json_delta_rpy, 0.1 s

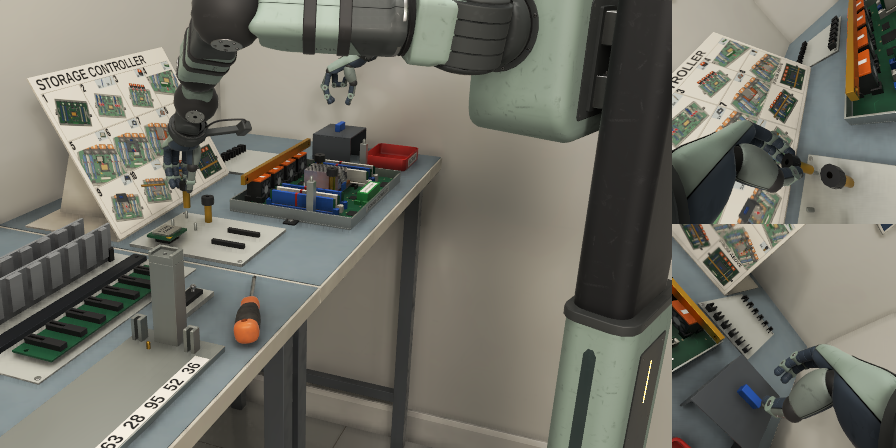R 673 -247 137, 1 -1 -100, 94 35 1, 28, tips 13 19 104, 20 60 106, 5 59 105, -8 34 55. L 599 256 65, 5 -1 -100, -94 34 -5, 13, tips 13 -26 105, 17 -52 106, 2 -52 105, -11 -46 102. Base. Camera -434 1052 481, 61 -71 -36, -75 -66 2

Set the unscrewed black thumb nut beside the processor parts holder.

{"right": {"grip": 0.36}, "left": {"position": {"x": -0.3, "y": 0.7, "z": -1.5}, "rotation": {"roll": 0.2, "pitch": -0.1, "yaw": 0.0}, "grip": 0.00}}
